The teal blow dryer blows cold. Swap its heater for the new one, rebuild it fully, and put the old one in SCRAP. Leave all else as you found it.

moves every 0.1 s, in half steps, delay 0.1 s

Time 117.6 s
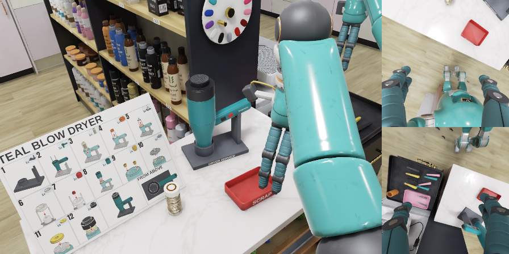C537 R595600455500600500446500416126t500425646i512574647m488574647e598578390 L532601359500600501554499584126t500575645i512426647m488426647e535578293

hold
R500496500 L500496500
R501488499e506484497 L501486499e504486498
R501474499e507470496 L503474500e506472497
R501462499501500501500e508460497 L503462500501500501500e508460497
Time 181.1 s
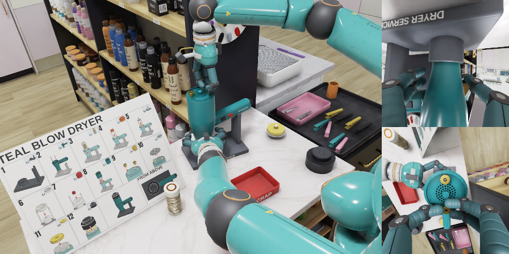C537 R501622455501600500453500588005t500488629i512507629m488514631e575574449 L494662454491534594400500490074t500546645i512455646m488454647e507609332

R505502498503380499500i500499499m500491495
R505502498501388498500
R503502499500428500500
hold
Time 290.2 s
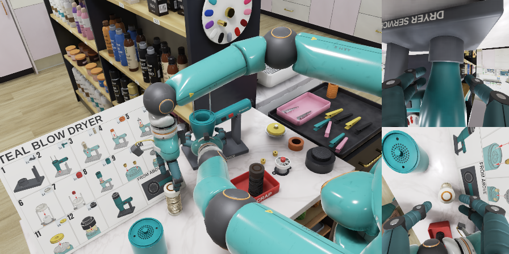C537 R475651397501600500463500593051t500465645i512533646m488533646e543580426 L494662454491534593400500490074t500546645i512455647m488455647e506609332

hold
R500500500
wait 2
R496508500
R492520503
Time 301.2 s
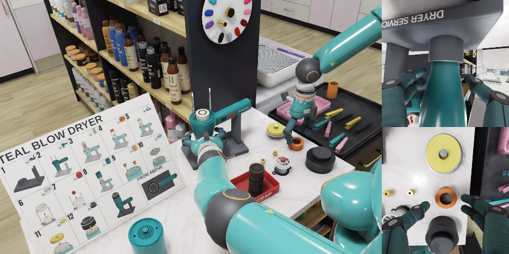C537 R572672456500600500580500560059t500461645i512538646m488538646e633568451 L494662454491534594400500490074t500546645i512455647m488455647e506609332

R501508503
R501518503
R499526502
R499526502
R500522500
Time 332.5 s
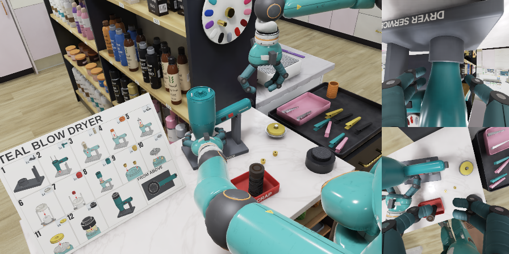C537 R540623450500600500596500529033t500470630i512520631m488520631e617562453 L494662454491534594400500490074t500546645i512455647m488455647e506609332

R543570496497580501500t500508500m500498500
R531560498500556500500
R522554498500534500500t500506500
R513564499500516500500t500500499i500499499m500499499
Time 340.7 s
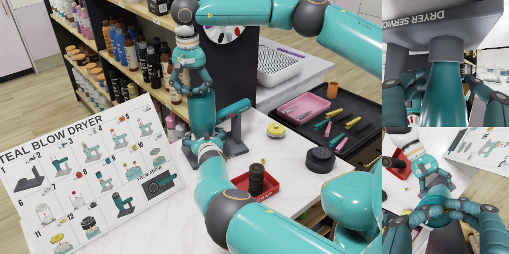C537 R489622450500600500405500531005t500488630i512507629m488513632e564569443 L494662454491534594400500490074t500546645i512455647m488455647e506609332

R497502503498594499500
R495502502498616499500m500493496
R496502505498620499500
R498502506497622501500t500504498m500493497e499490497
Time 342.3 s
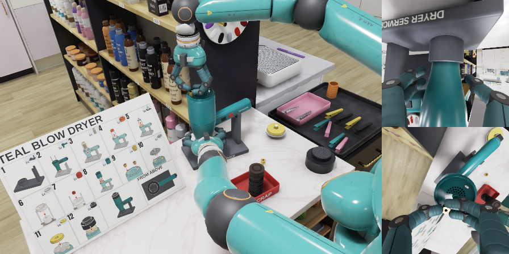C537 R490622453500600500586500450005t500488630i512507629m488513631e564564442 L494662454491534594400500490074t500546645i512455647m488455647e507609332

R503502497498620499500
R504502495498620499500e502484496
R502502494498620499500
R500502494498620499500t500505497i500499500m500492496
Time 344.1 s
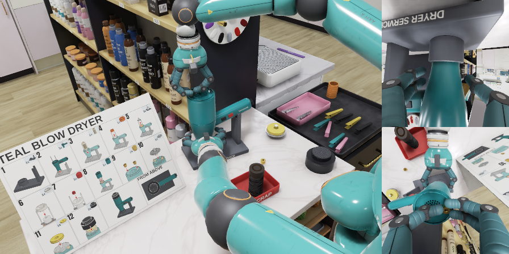C537 R490622450500600500402500482005t500488630i512507629m488513632e565558440 L494662454491534594400500490074t500546645i512455647m488455647e507609332

R502502501500448500500t500497500i500503500m500502500
R504502502502404501500t500496500i500505500m500504500e505502504
R503500503502384501500t500496500m500504500
R503498503502380501500i500503500
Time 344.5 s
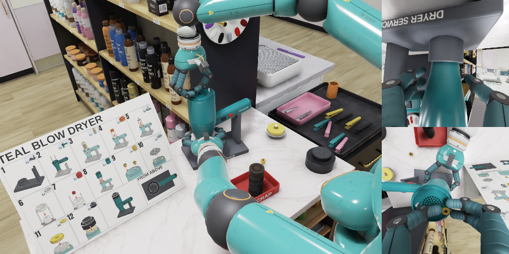C537 R491622451500600500421500439011t500485630i512510629m488516631e565559440 L494662454491534594400500490074t500546645i512455647m488455647e507609332

R504502506503380499500t500499500i500504501m500499500
R501502507503380499500m500498499
R500500506502380501500i500503501
R498500506500380500500i500502501
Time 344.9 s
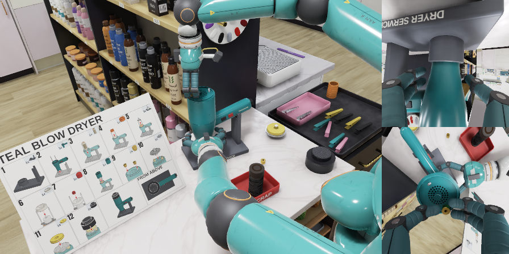C537 R491622452500600500498500400014t500483630i512514629m488516631e566561442 L494662454491534594400500490074t500546645i512455647m488455647e507609332

R498500506503380499500
R496500505503380499500
R497500503503380499500
R495502502502380501500e494504500
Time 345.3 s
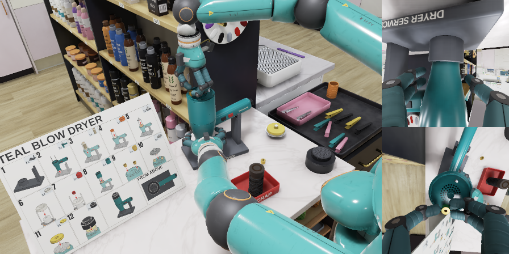C537 R491622453500600500569500428015t500483630i512515630m488516631e565564442 L494662454491534594400500490074t500546645i512455647m488455647e507609332

R493502501502380501500
R493500501502380501500
R494500500503380499500
R494500498503380499500
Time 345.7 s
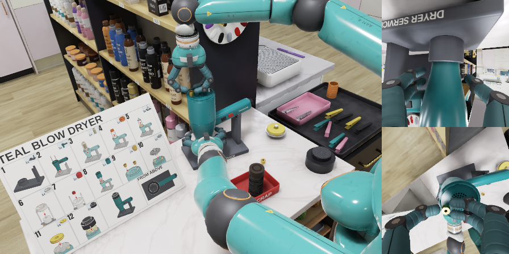C537 R489622453500600500600500509015t500483630i512515630m488516631e564565442 L494662454491534594400500490074t500546645i512455647m488455647e507609332

R495500496500380500500
R497500497500382500500
R498502495503380499500
R499502493503380499500
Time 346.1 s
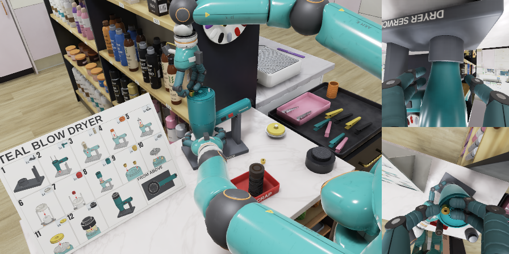C537 R488622452500600500547500588015t500483630i512515630m488516631e563567441 L494662454491534594400500490074t500546645i512455647m488455647e507609332

R500500494502380501500
R500500494500380500500e504498502
R502500494502380501500
R504500495502380501500
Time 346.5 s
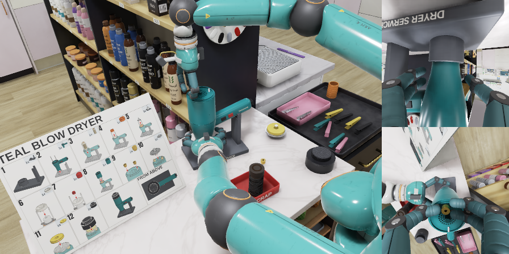C537 R488622451500600500460500592015t500483630i512515630m488516631e563568442 L494662454491534594400500490074t500546645i512455647m488455647e506609332

R505500498503380499500
R505500498501388498500
R503500497500430500500
R502500501500474500500
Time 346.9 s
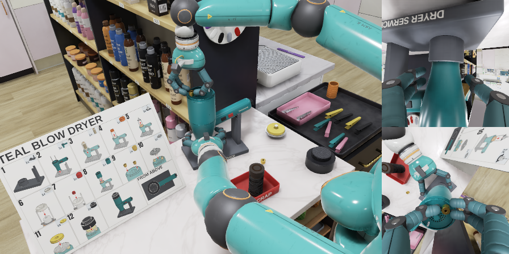C537 R489622450500600500408500539015t500483630i512515630m488516631e564569443 L494662454491534594400500490074t500546645i512455647m488455647e506609332

hold
hold
R498500499500502500500t500505500i500496500m500496500
Rm500495500
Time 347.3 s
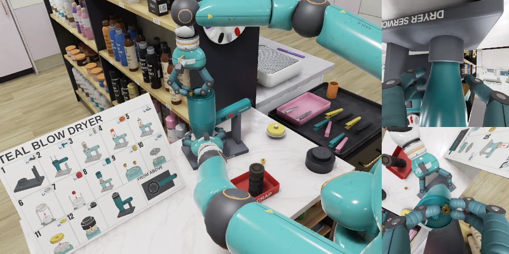C537 R489622450500600500404500528015t500483630i512515630m488515631e564569443 L494662454491534594400500490074t500546645i512455647m488455647e506609332

R500500500500502500500t500502500i500498500m500498500
R500500500500510500500t500502498i500499499m500498499
R498502499500550500500t500505496i500497498m500495497
R496502500498594499500t500509494i500494496m500492495
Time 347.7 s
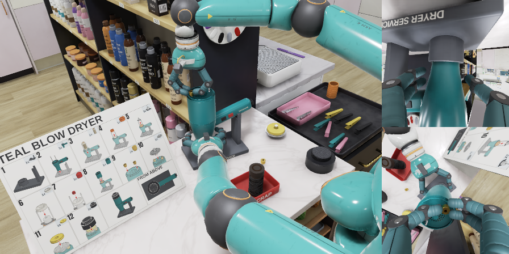C537 R489622450500600500407500536008t500487629i512512630m488513631e564569443 L494662454491534594400500490074t500546645i512455647m488455647e506609332

R495500502497616501500t500505497i500497499m500495497
R496500505500620500500t500506497m500494497
R497500507500620500500t500506496i500499500m500493496e496490494
R498500506497620501500t500507496i500498499m500492496e498488495
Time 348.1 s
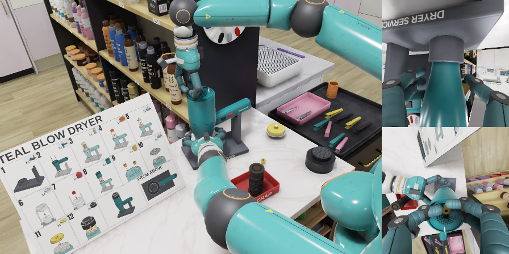C537 R488622451500600500465500594006t500488629i512508628m488514631e563569442 L494662454491534594400500490074t500546645i512455647m488455647e506609332

R498500506497620501500
R500500506498620499500t500509495i500497499m500490495
R502500505498620499500m500489495
R505500504500620500500
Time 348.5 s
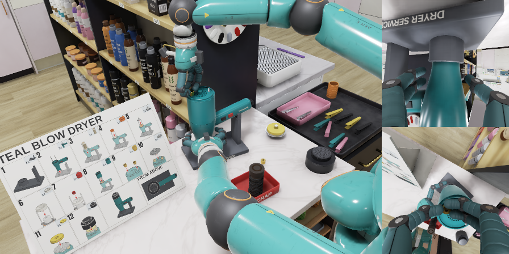C537 R488622452500600500551500586004t500488629i512506627m488514631e562567441 L494662454491534594400500490074t500546645i512455647m488455647e507609332

R505500504500620500500m500488495
R505502504497620501500t500508496m500489495
R506502502497620501500t500507496i500500501m500490496
R506502500500620500500t500506496i500501501m500491496
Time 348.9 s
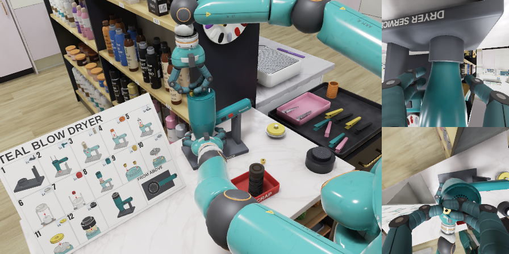C537 R489622453500600500599500515003t500488630i512504627m488514631e563566441 L494662454491534594400500490074t500546645i512455647m488455647e507609332

R507502499498620499500t500505497i500502501e506484500
R507502499498620499500i500502501m500492496
R505502498498620499500t500504498m500492497
R504502495498620499500
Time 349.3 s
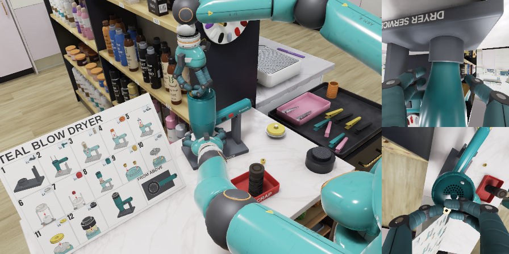C537 R490622453500600500580500441004t500488630i512506628m488514631e565563442 L494662454491534594400500490074t500546645i512455647m488455647e507609332

R504502495499620502500
R502502494500620500500m500492496
R500502494498620499500
R499502493497620501500
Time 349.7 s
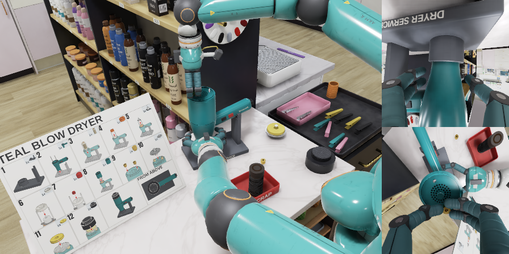C537 R491622452500600500504500400005t500488630i512506628m488514631e566562442 L494662454491534594400500490074t500546645i512455647m488455647e507609332

R499502493497620501500
R496502494498620499500e496484490
R495502496498620499500t500505497m500491495
R495502496498612499500
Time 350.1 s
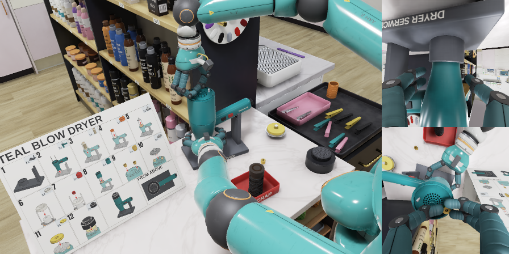C537 R491622451500600500418500443005t500488630i512506628m488514631e565559441 L494662454491534594400500490074t500546645i512455647m488455647e507609332

R494502498497570501500
R498502499500526500500
R500502500500504500500i500499500
Rt500506497
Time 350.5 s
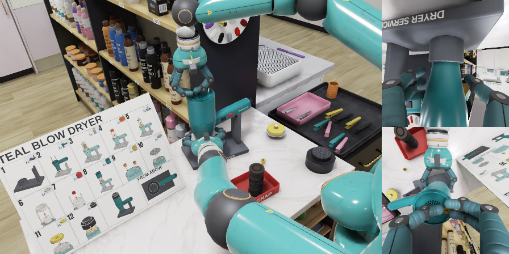C537 R490622450500600500402500483005t500488630i512506628m488514631e564558439 L494662454491534594400500490074t500546645i512455647m488455647e506609332

Rt500504498m500493497
Rt500501499i500501500m500497499
R498500499500490500500t500499500m500501500
R500500500500448500500t500498500i500503500m500502500
R504500502502404501500t500496500i500504500m500504500
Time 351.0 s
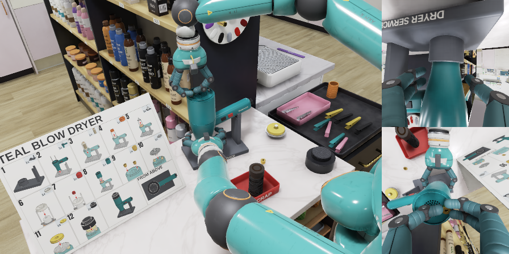C537 R490622450500600500403500475006t500487630i512507628m488514631e564558439 L494662454491534594400500490074t500546645i512455647m488455647e506609332

R505500504502384501500i500504500m500504500
R504500506502380501500m500501500
R502500505503380499500i500504501
R502502505503380499500i500504502m500498500
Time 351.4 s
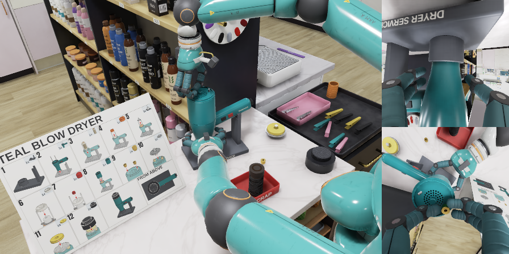C537 R491622451500600500445500416013t500484630i512510628m488517631e566560441 L494662454491534594400500490074t500546645i512455647m488455647e506609332

R500500506500380500500m500499499
R500500506500380500500i500502501
R498500506503380499500i500502501e496504498
R496500505503380499500
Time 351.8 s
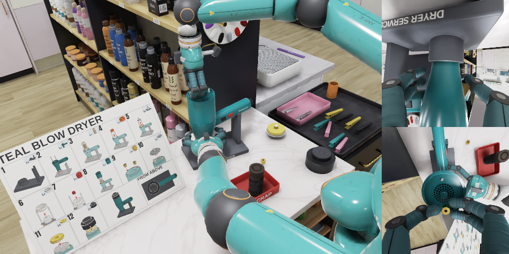C537 R491622452500600500541500409014t500483630i512514630m488516631e566563442 L494662454491534594400500490074t500546645i512455647m488455647e506609332

R494500504502380501500
R495500502502380501500
R495500502502380501500
R494500500502380501500
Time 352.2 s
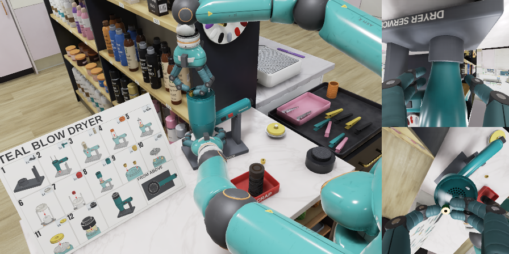C537 R490622453500600500593500464015t500483630i512515631m488516630e565565442 L494662454491534594400500490074t500546645i512455647m488455647e506609332

R494502500503380499500
R494502498503380499500
R495500496503380499500
R495498496502380501500
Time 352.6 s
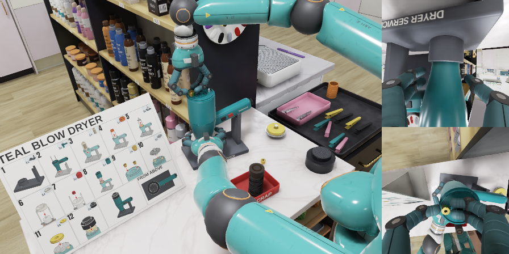C537 R489622453500600500580500559015t500483630i512515631m488516630e563567442 L494662454491534594400500490074t500546645i512455647m488455647e506609332

R498500495500380500500e498500499
R500502496501380498500
R500500494503380499500
R500500494502380501500
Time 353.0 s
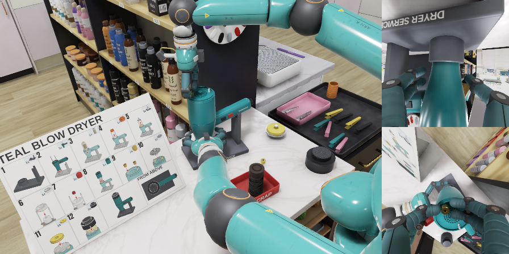C537 R488622451500600500504500600015t500483630i512515631m488516630e562567441 L494662454491534594400500490074t500546645i512455647m488455647e506609332

R502500494500380500500
R504500495500380500500
R505500498502380501500
R505500498502388501500
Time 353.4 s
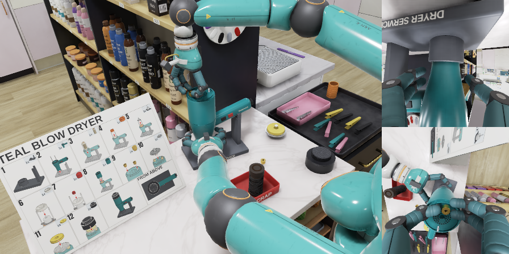C537 R489622450500600500425500566015t500483630i512515631m488516630e563569442 L494662454491534594400500490074t500546645i512455647m488455647e506609332

R503502497501430498500
R501500498501474498500
hold
hold
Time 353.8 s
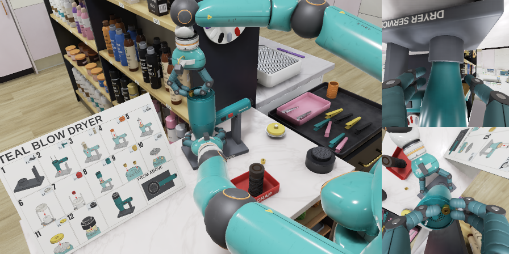C537 R489622450500600500404500528015t500483630i512515631m488516630e564570443 L494662454491534594400500490074t500546645i512455647m488455647e506609332

Rt500504500i500496500m500496500
Rt500505500i500495500m500495500
R499500502500502500500i500495500m500495500
R499500502499510502500t500500499i500499499m500499499
R497502501499550502500t500501498i500500499m500499498
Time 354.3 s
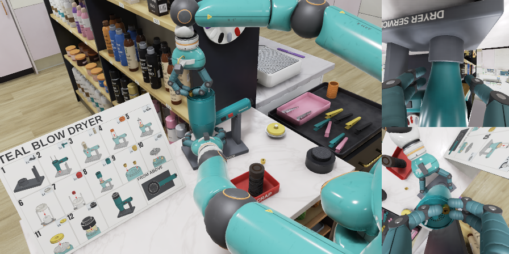C537 R489622450500600500404500529008t500487630i512511631m488513631e564570443 L494662454491534594400500490074t500546645i512455647m488455647e506609332

R497502503498594499500t500503498i500498499m500497498e496490494
R495500502498616499500
R494500504500620500500t500504499i500498499m500496499
R498500506499620502500t500504498i500498499
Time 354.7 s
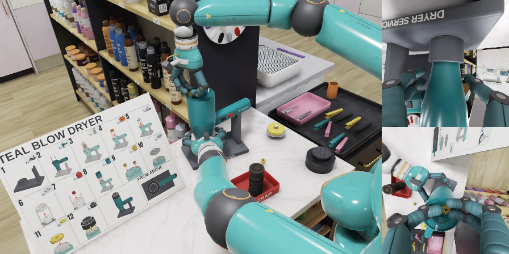C537 R489622451500600500436500577007t500487629i512510630m488513630e563568442 L494662454491534594400500490074t500546645i512455647m488455647e506609332

R500500506497620501500t500505498m500495498
R500500506497620501500i500498499m500494497
R500502506498620499500t500506497i500498499m500493497
R502502505498620499500i500498499
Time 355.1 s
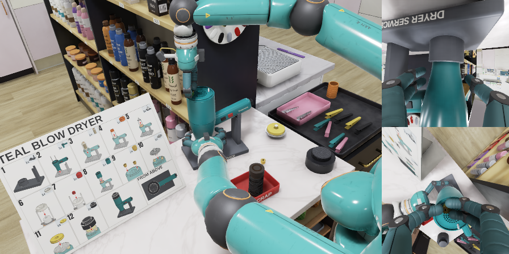C537 R488622452500600500520500598005t500488629i512508629m488513631e563568442 L494662454491534594400500490074t500546645i512455647m488455647e506609332

R504502506498620499500t500507496i500498499m500492497
R505502504500620500500e504488500
R505502504500620500500t500508495i500498499m500491496
R506502502497620501500
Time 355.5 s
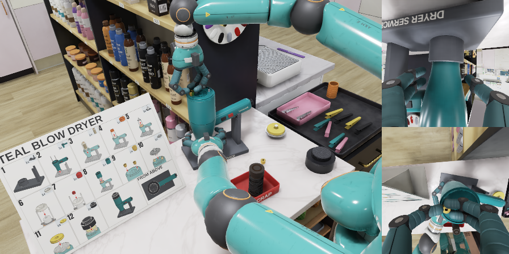C537 R489622453500600500589500546004t500488629i512506628m488514631e563566442 L494662454491534594400500490074t500546645i512455647m488455647e506609332

R506502500497620501500
R506502500498620499500i500499500m500490496
R505502498498620499500t500507496i500500501m500491497
R506502496498620499500m500492497
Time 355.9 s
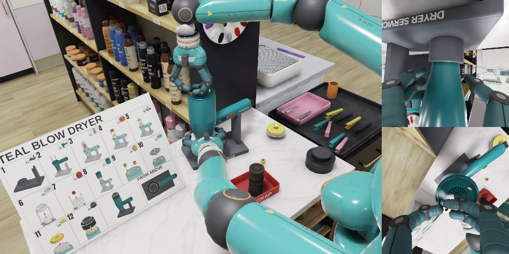C537 R490622453500600500592500460003t500488629i512504627m488514631e564565442 L494662454491534594400500490074t500546645i512455647m488455647e506609332

R504502495500620500500t500506497i500501501e507484499
R504502495500620500500t500505497i500502501m500493497
R502502494497620501500t500504498m500494498
R500502496497620501500t500503498i500502501
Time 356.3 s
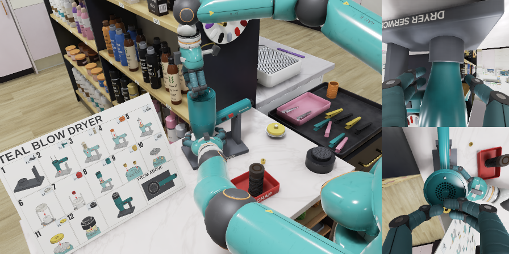C537 R491622452500600500526500404004t500488630i512505628m488514631e565562442 L494662454491534594400500490074t500546645i512455647m488455647e506609332

R500502494498618499500i500502501
R499502493498618499500
R496502494498620499500
R495502496498620499500t500505498i500499500m500493497e494486489
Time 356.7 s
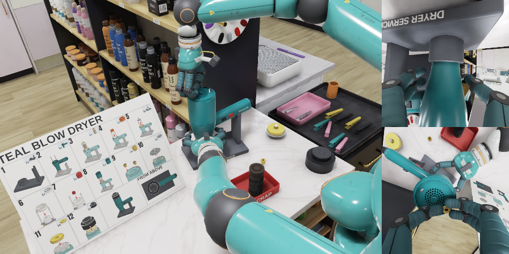C537 R491622451500600500442500418005t500488630i512507629m488513631e566560441 L494662454491534594400500490074t500546645i512455647m488455647e506609332

R495502496497612501500t500505497i500499499
R497502497500572500500i500498499m500492497
R498502499500526500500i500499499
hold
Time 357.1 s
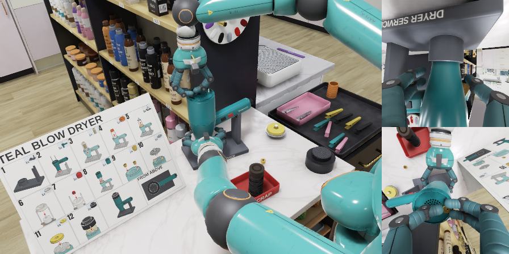C537 R490622450500600500402500480005t500488630i512507629m488513631e564558440 L494662454491534594400500490074t500546645i512455647m488455647e507609332

Rm500493497
Rt500504498m500495498
Rt500501499m500498499
R500502500500490500500t500499500i500501500m500501500
R502502501500448500500t500498500i500503500m500502500
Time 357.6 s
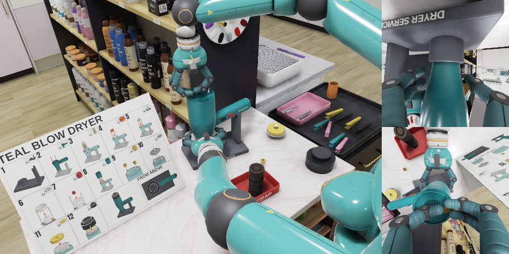C537 R490622450500600500402500482004t500488630i512506628m488513631e564558440 L494662454491534594400500490074t500546645i512455647m488455647e507609332

R504500502503404499500t500496500i500504500m500504500
R505500504503384499500t500496500i500504500m500504500
R504500506502380501500m500501500
R504500506500380500500t500499500i500504501
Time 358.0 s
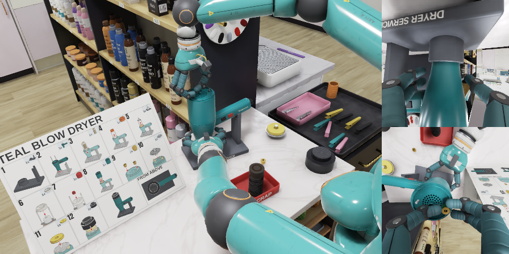C537 R491622450500600500428500430011t500484630i512509628m488517631e565560441 L494662454491534594400500490074t500546645i512455647m488455647e507609332

R502500505501380498500i500504502
R498500506502380501500i500504502m500499500
R498500506502380501500
R497500507502380501500
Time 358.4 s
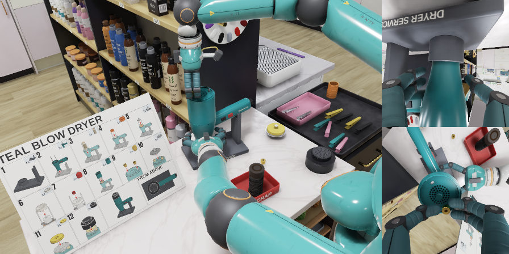C537 R491622452500600500510500400014t500483630i512514630m488516631e566563442 L494662454491534594400500490074t500546645i512455647m488455647e507609332

R496500505503380499500e494504498
R496502505503380499500
R495498502502380501500
R495500502502380501500
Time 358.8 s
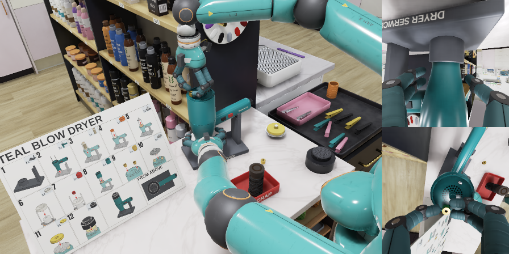C537 R490622453500600500584500445015t500483630i512515630m488516631e565564442 L494662454491534594400500490074t500546645i512455647m488455647e506609332

R494500500502380501500
R494502498503380499500
R495500496503380499500
R495500496503380499500
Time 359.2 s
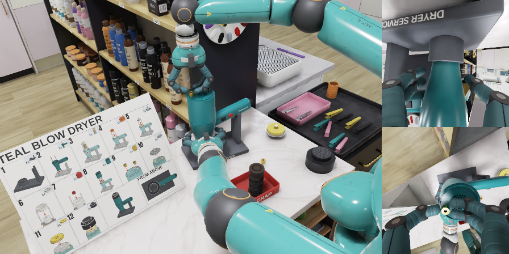C537 R489622453500600500595500531015t500483630i512515630m488516631e564566442 L494662454491534594400500490074t500546645i512455647m488455647e506609332

R495500496500380500500
R497502497500380500500e497500497
R500500496502380501500
R500498494502380501500
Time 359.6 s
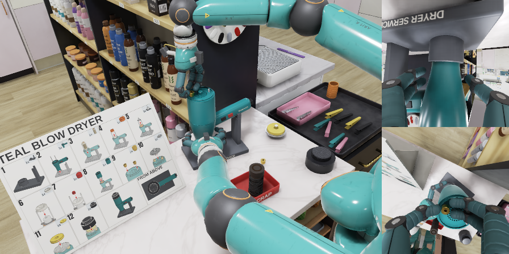C537 R488622452500600500546500589015t500483630i512515630m488516631e563568442 L494662454491534594400500490074t500546645i512455647m488455647e506609332

R502502494503380499500
R502502494503380499500
R502500494502380501500
R503500497500380500500
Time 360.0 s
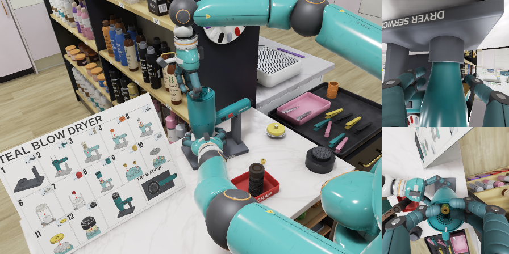C537 R488622451500600500460500591015t500483630i512515630m488516631e563568442 L494662454491534594400500490074t500546645i512455647m488455647e507609332

R505500498501388498500
R503500499503430499500
R502500501500474500500
R500498500
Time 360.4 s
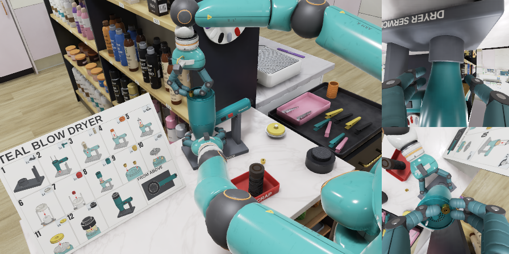C537 R489622450500600500405500530015t500483630i512515630m488516631e564570443 L494662454491534594400500490074t500546645i512455647m488455647e507609332

R500500500
Rt500505500i500496500m500495499
Rt500506500i500495500
R500500500500502500500t500501499i500499500m500499499
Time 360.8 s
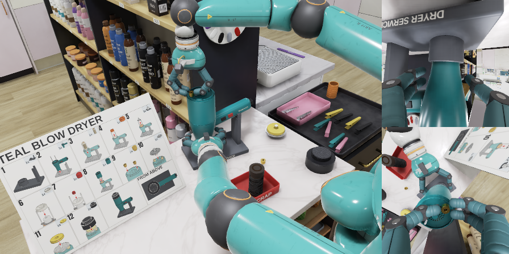C537 R489622450500600500404500528013t500484630i512514630m488515631e564570443 L494662454491534594400500490074t500546645i512455647m488455647e507609332

Rt500502498i500499499m500498499
R500500500500510500500t500503498i500499499
R497500501500550500500t500504498i500498499m500496499
R495500502500594500500t500504498i500498499m500496498
